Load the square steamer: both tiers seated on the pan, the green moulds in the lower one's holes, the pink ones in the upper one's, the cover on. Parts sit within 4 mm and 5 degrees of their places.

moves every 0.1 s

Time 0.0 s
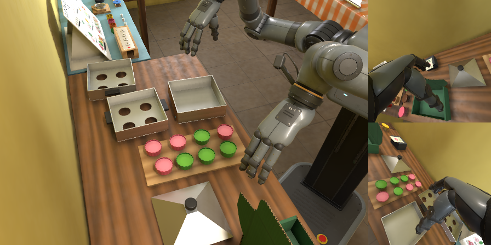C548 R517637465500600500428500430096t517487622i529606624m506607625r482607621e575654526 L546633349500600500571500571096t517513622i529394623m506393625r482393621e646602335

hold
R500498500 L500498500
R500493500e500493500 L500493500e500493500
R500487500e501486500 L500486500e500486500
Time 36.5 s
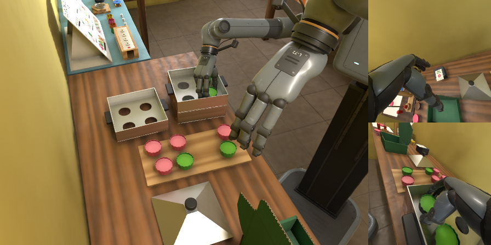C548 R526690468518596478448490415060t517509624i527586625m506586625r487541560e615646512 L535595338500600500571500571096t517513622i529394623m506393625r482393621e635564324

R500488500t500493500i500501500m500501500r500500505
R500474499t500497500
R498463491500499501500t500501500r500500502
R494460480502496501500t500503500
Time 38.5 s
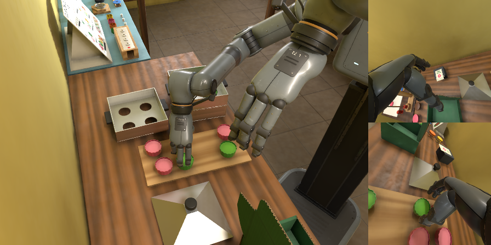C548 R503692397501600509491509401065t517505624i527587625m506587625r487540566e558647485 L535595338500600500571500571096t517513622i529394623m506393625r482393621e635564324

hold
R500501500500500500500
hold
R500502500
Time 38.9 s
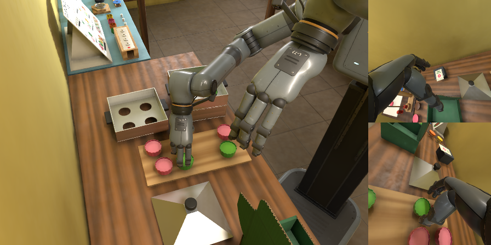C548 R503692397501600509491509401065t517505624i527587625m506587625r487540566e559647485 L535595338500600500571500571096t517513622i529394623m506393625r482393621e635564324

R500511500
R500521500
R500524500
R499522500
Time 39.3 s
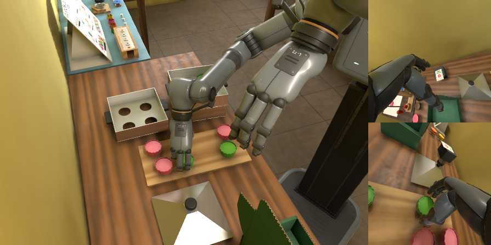C548 R503698397501600509491509401065t517505624i527587625m506587625r487540566e560649484 L535595338500600500571500571096t517513622i529394623m506393625r482393621e635565324

R500513500
R500504500
hold
hold
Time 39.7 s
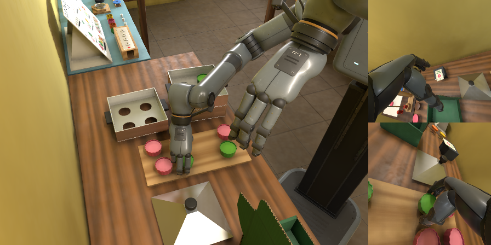C548 R503703397501600509491509401065t517505624i527587625m506587625r487540566e560650484 L535595338500600500571500571096t517513622i529394623m506393625r482393621e635564324

R500500500t500503500i500497500m500497500
R500501500t500508500i499491500m500492500
Ri499493500
Rt500505500i500498500m500498500
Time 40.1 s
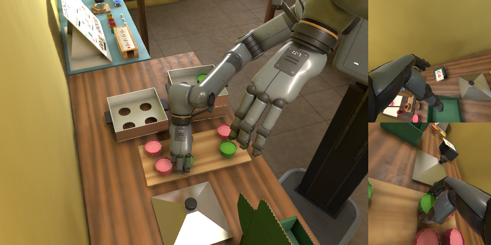C548 R503703397501600509491509401053t517511624i527581625m506581625r487540566e560650484 L535595338500600500571500571096t517513622i529394623m506393625r482393621e635565324

Rt500509499i500497500m500497499r500500497
Rt501513499i500494500m500495499
Rr500500497
R500498500t501512499i499491499m500492499r500500497
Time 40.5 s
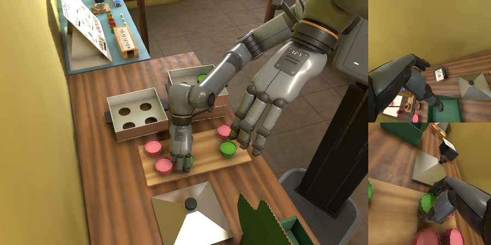C548 R503703397501600509491509401050t517514623i527580625m506580625r487540563e560650484 L535595338500600500571500571096t517513622i529394623m506393625r482393621e635564324

R500486500t501512499r500500497
R498474502500499500500
R488470509500497500500t501513498r500500497
R475472517500494500500
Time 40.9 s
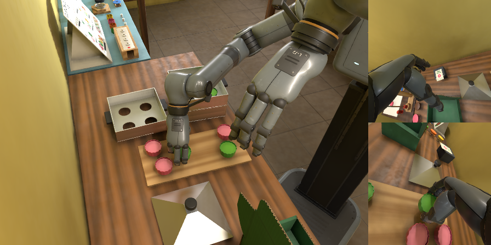C548 R499693400500600509494509401049t517514624i527579625m506579625r487541560e558647485 L535595338500600500571500571096t517513622i529394623m506393625r482393621e635565324

R463480523500491500500
R457489528500489499500r500501498
R456492532500488499500
R459491535500487500500
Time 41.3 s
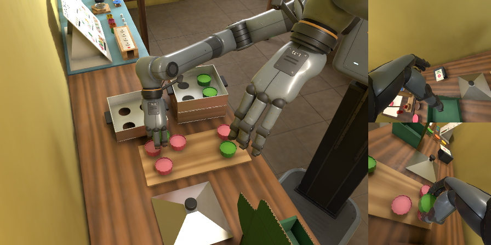C548 R483688411500600509508509401049t517514623i527579625m506579625r487541558e549639482 L535595338500600500571500571096t517513622i529394623m506393625r482393621e635565324

R466489540500485501500r500501499
R474488545501483501500
R483488548501482501500
R490488549500482500500
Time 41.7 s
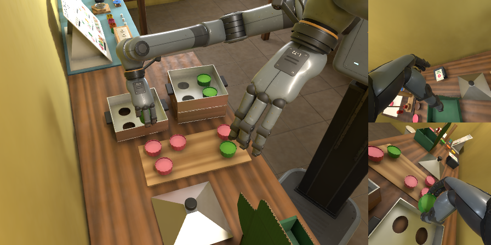C548 R470683432497600508536508407049t517514623i527579625m506579625r487542557e542630480 L535595338500600500571500571096t517513622i529394623m506393625r482393621e635564324

R495489550501482500500
R500488550501481500500
R508488550501481500500
R515489550501482500500
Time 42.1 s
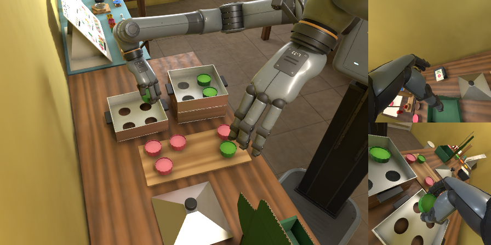C548 R471678454495600506560508421049t517514623i527579625m506579625r487542557e541624484 L535595338500600500571500571096t517513622i529394623m506393625r482393621e635565324

R523490548501483500500e514488534
R531490544501484500500e519483542
R539491539501485500500e524474547
R544493533500487499500e529472545
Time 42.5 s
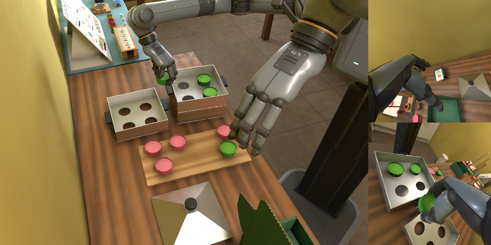C548 R485674472492600505577509437049t517514623i527579625m506579625r487542557e550616502 L535595338500600500571500571096t517513622i529394623m506393625r482393621e635564324

R545494529500489499500
R542495527501490499500
R531503519501493499500
R519510511500496499500
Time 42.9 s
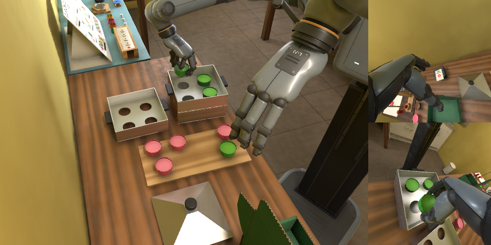C548 R500673482492600504584509447049t517514623i527579625m506579625r487542557e562610516 L535595338500600500571500571096t517513622i529394623m506393625r482393621e635564324

R509509505500498499500
hold
R501501500501500499500
hold
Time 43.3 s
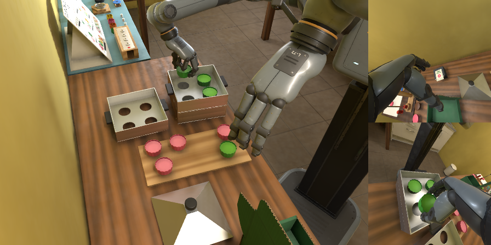C548 R501675483493600505585509448049t517514623i527579625m506579625r487542557e564611517 L535595338500600500571500571096t517513622i529394623m506393625r482393621e635564324

hold
R499511500
R497524500499500499500
R497528500
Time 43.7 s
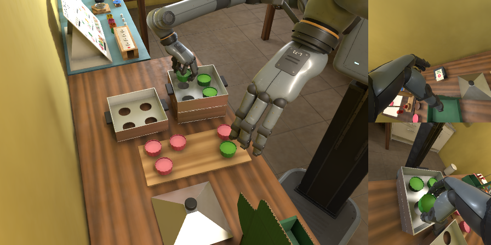C548 R501680483493600504585508448049t517514623i527579625m506579625r487542557e562613515 L535595338500600500571500571096t517513622i529394623m506393625r482393621e635564324

R499526500
R500521499
R501514500
R501507500
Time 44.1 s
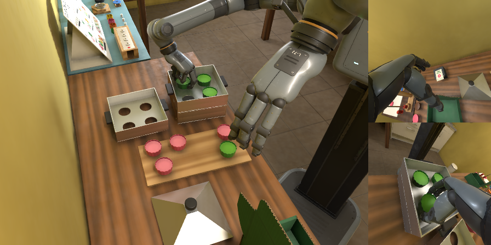C548 R501690483494600504585507448049t517514623i527579625m506579625r487542557e562617513 L535595338500600500571500571096t517513622i529394623m506393625r482393621e635564324

hold
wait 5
R500499500
hold
hold
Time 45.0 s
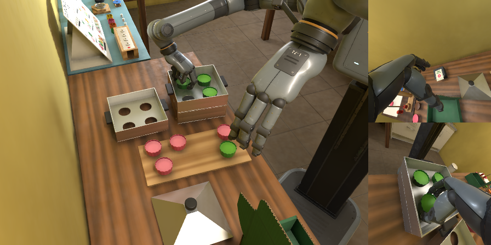C548 R500690483494600504585507448049t517514623i527579625m506579625r487542557e562618513 L535595338500600500571500571096t517513622i529394623m506393625r482393621e635564324

Rt501510499i500494499m500495499
R501500500t500503500i500498500m500498500
Rt500499500i500501500m500501500
Rt500499500i500502500
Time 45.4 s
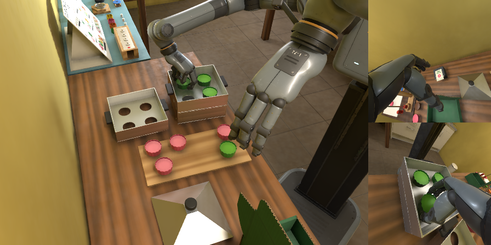C548 R500690483494600504585508448052t516512623i527580625m506580625r487542557e562618513 L535595338500600500571500571096t517513622i529394623m506393625r482393621e635564324

R500500500t500499500i500502500m500502500
Rt500498500i500502500m500503500
Rt500495500i500505500m500506500r500499502
Rm500505500r500499505
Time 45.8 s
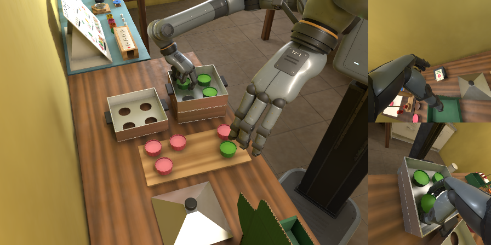C548 R500690483494600504585507448059t516509623i527584625m506585625r487542558e562618513 L535595338500600500571500571096t517513622i529394623m506393625r482393621e635564324

Rm500503500r500498506
R500498500m500501500r500499506
R500487500t500499500i500502500m500501500r500499505
R501474499e501485506
